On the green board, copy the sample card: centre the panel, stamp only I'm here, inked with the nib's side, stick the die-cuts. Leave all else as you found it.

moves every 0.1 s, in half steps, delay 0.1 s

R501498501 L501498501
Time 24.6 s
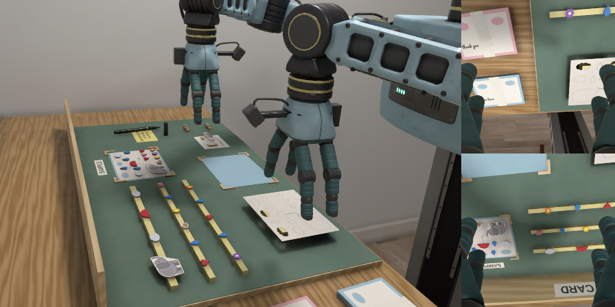C522 R488561470500600500530500405112t519434631i519566631m481566631r481434631e526516536 L529567394500600500470500595112t519566631i519434631m481434631r481566631e594523354

B501496501
B504487502
B509474505
B513462507
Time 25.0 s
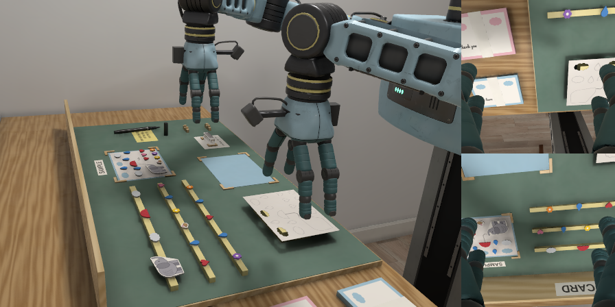C522 R487561472500600501531501405112t519434631i519566631m481566631r481434631e525516538 L528567395500600501469499595112t519566631i519434631m481434631r481566631e593523356

R496504510 B516452509
B518445510
B520440512
B520439512
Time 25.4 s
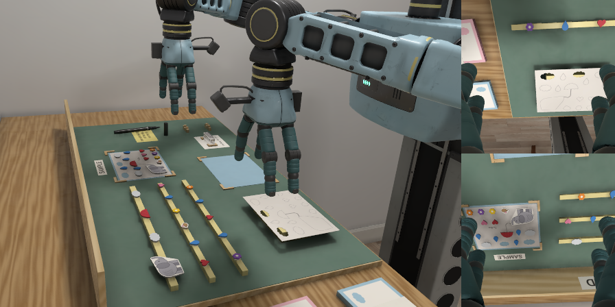C522 R473561487500600500533500406112t519434631i519566631m481566631r481434631e511516552 L516567412500600500467500594112t519566631i519434631m481434631r481566631e583523372

L503500500 B520441511
B518446510
B515454509
B512464507
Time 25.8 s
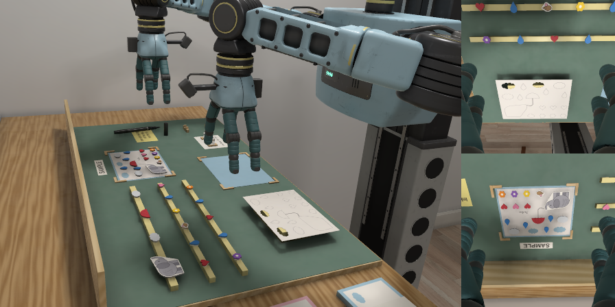C522 R455562504500600500537500407112t519434631i519566631m481566631r481434631e489516572 L502567431501600500463500593112t519566631i519434631m481434631r481566631e569523395

B508476505
B504489502
hold
hold
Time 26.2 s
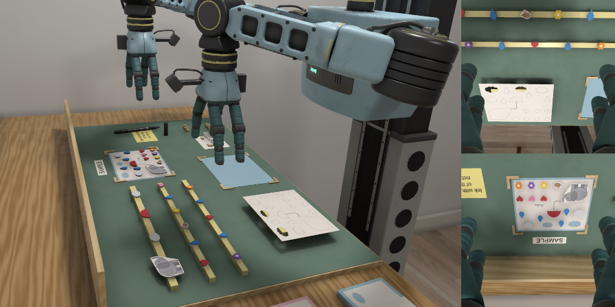C522 R451561508500600500537500407112t519434631i519566631m481566631r481434631e485516576 L498567435500600500462500593112t519566631i519434631m481434631r481566631e566523400

hold
hold
hold
hold
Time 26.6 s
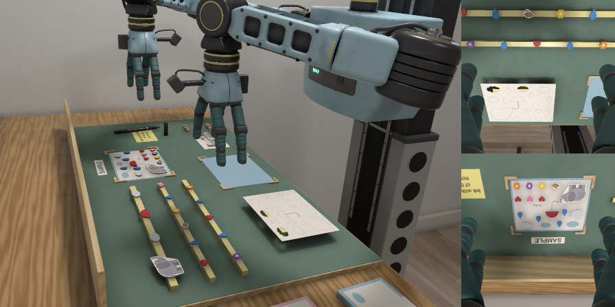C522 R452561507500600500537500407112t519434631i519566631m481566631r481434631e485516576 L499567434500600500462500593112t519566631i519434631m481434631r481566631e566523400

hold
hold
hold
R499504499497504503500
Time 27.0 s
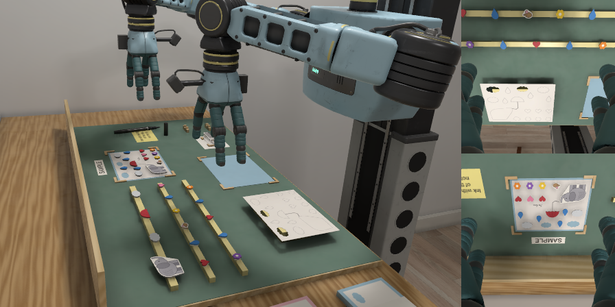C522 R452561507500600500538500407112t519434631i519566631m481566631r481434631e485516576 L499567434500600500462500593112t519566631i519434631m481434631r481566631e566523400

R493510490493510507500
R488520481488518513500
R482528467481528518500
R479534452472536523500
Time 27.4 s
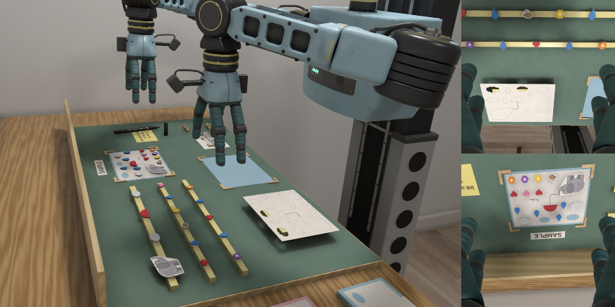C522 R449564504494600495529497404112t519434631i519566631m481566631r481434631e484517577 L499567434500600500462500593112t519566631i519434631m481434631r481566631e566523400

R477536440462544525500
R478536427448548525500
R485528414436550522500
R499518402421548516500
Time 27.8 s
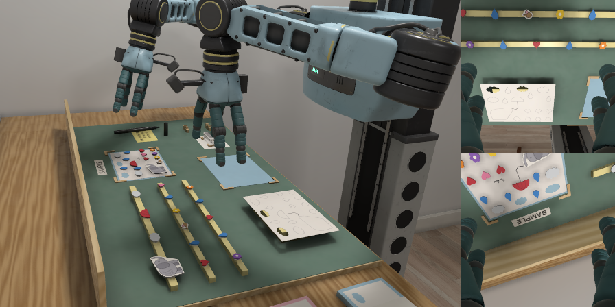C522 R445570493478595477507478403112t519434631i519566631m481566631r481434631e484521578 L499567434500600500462500593112t519566631i519434631m481434631r481566631e566523400

R514498392407544511500
R524470390394530510500e504552534 Le496500502
R527434404393506520500e507538539 Le496500502
R526406429408480539500e510520542
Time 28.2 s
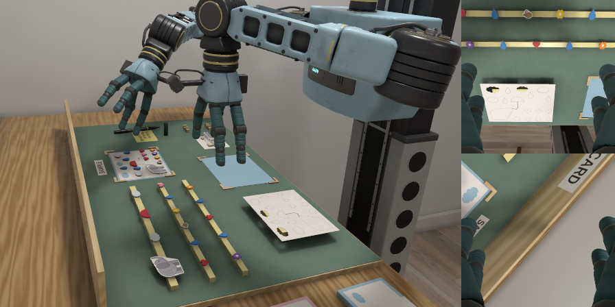C522 R446568474461569439489431429112t519434631i519566631m481566631r481434631e484529582 L499567434500600500462500593112t519566631i519434631m481434631r481566631e566523400

R537396455428460556500e511506544
R563400471447444565500e510496542
R600418485461428568500e511490541
R637440495476416566500
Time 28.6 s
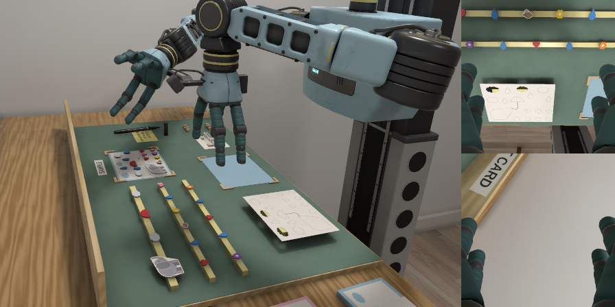C522 R456549465468520407534411469112t519434631i519566631m481566631r481434631e486530591 L499567434500600500462500593112t519566631i519434631m481434631r481566631e566523400

R666474511493408562500e511482532
R675510531510406559500e511484529
R674548555528406557500e511484524
R663578578544406561500e511484527
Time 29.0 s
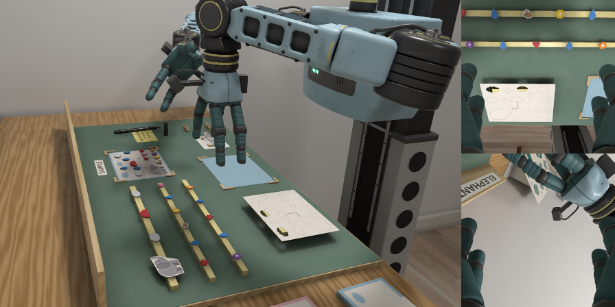C522 R485548468515519403572430498112t519434631i519566631m481566631r481434631e488527597 L499567434500600500462500593112t519566631i519434631m481434631r481566631e566523400

R646596602556410566500e510482521
R618604620563416570500e509480517
R580600631566426573500e509480514
R540590632564438575500e509478514
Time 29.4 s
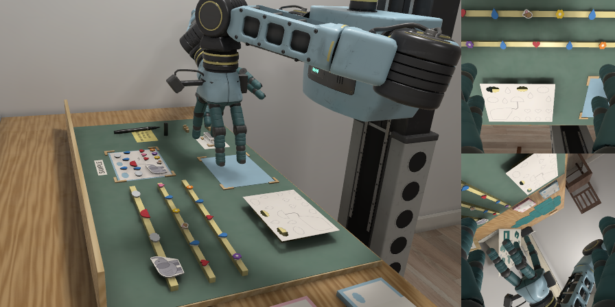C522 R507563484541554427588457518112t519434631i519566631m481566631r481434631e490524600 L499567434500600500462500593112t519566631i519434631m481434631r481566631e566523400

R505574623560452573500e507480510
R480554608553464566500e506482506
R468536589545476557500e503488506
R467522570535484547500
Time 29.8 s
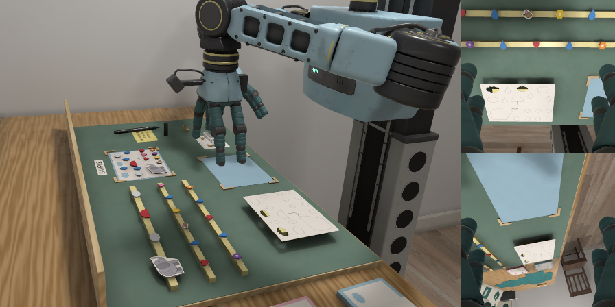C522 R506577508524590464593489534112t519434631i519566631m481566631r481434631e492521604 L499567434500600500462500593112t519566631i519434631m481434631r481566631e566523400

R472512550526490536500
R480504530516494524500
hold
hold
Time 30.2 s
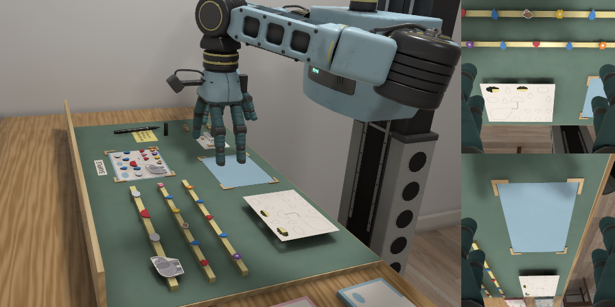C522 R502579514511596475593499538112t519434631i519566631m481566631r481434631e493520604 L499567434500600500462500593112t519566631i519434631m481434631r481566631e566523400

hold
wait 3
R504498501
hold
hold
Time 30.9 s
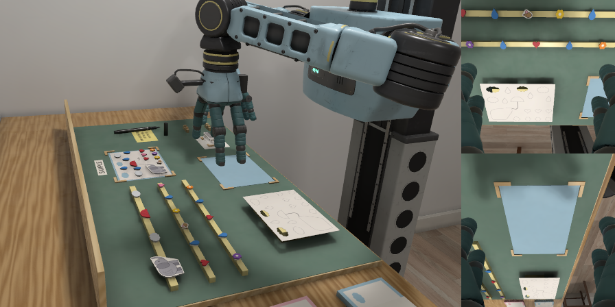C522 R502579514510597476593500538112t519434631i519566631m481566631r481434631e492519604 L499567434500600500462500593112t519566631i519434631m481434631r481566631e566523400

hold
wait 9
R501512501t500507500i500493500m500493500r500507500 L515506493506500503500t500493500i500507500m500507500r500493500
R503524503t500512500i500488500m500488500r500512500 L531514485514500505500t500488500i500512500m500512500r500488500
R503538503t500512500 L549522475523500511500t500488500i500512500m500512500r500488500
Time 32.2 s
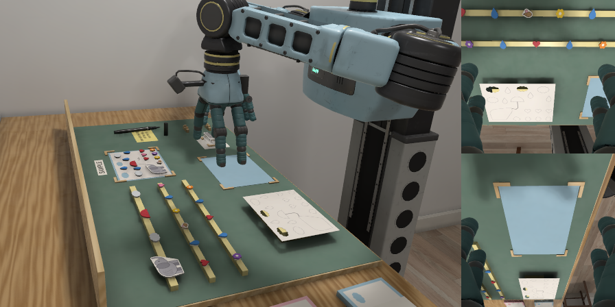C522 R502581515510597476593500538105t519440631i519561632m481561632r481439632e492520604 L500568433499600503462497593105t519560631i519439631m481439631r481561631e569524398

R503546503t500511500i500489500m500489500r500511500 L561528467530500512500t500489500i500511500m500511500r500489500
R503550503t500511500i500489500m500489500r500511500 L568530463531500513500t500489500i500511500m500511500r500489500
R503550503t500511496i500489498m500489498r500511498 L568532463533500512500t500489500i500511500m500511500r500489500
R503546503t500511490i500489493m500489493r500511493 L568534463533500512500t500489500i500511500m500511500r500489500
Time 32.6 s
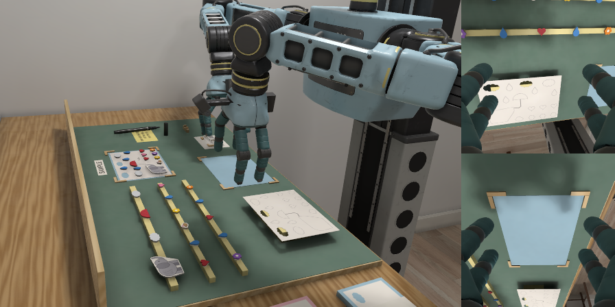C522 R502589515510597476592500538077t519454631i519548631m481548631r481452631e492524604 L511573428491597521464477590078t519546631i519452631m481452631r481548631e588529393

R502540504t500515484i500488487m500488487r500512487 L567534464533500512500t500489500i500511500m500511500r500489500
R501526501t500514484i500484483m500484483r500516483 L567534464531500513500t500489500i500511500m500511500r500489500
R501512501t500512487i500486485m500486485r500514485 L568532463531500513500t500489500i500511500m500511500r500489500
Rt500509492i500489489m500489489r500511489 L568532463534500513500t500488500i500512500m500512500r500488500
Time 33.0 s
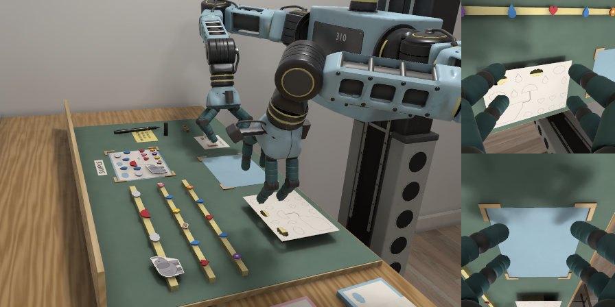C522 R502594515510597476592500538048t519470615i519534619m481534619r481467619e491526603 L521578422485591537466460585056t519535631i519463631m481463632r481537631e603531393

Rt500508496i500492493m500492493r500508493 L565534463534500513500t500488500i500512500m500512500r500488500
Rt500508498i500492496m500492496r500508496 L565534463533500512500t500487500i500512500m500512500r500488500
Ri500492498m500492498r500508498 L567534464531500513500t500489500i500513500m500513500r500487500
Rt500502499i500499499m500499499r500501499 L566534466533500515500t500494500i500511500m500511500r500488500
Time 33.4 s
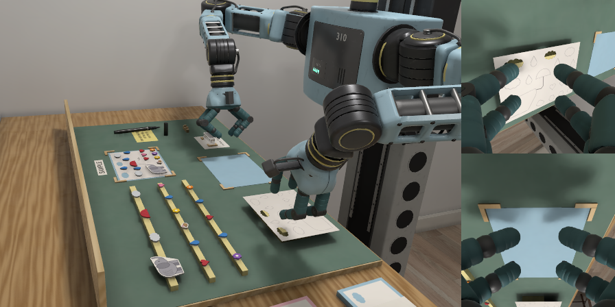C522 R502594515510597476593500538027t519479609i519523610m481523610r481477610e491526603 L532584416478580555470441575029t519520631i519476632m481476632r481524632e618530396

Rt500507497i500493495m500493495r500507495 L564536467533500515500t500496500i500506500m500506500r500494500
Rt500502499i500497498m500497498r500503498 L554534474530500512500t500497499i500503499m500503499r500497499
Rt500504499i500493497m500493497r500507497 L542532482523500508500t500498499i500502499m500502499r500498499
Rt500498502i500500502m500500502r500500502 L525532496514500505500t500499500
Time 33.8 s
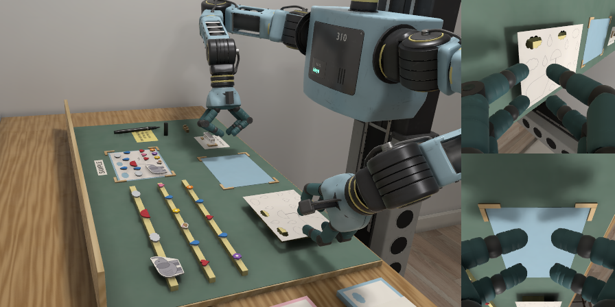C522 R502594515510597476593500538017t519484607i519518607m481518607r481482607e491526603 L542590411471566569475425561015t519515631i519484631m481484631r481516631e625529399

L514534505r500499500
L503532514i500501500m500501500
L499526516
Rt500499500 L498516514
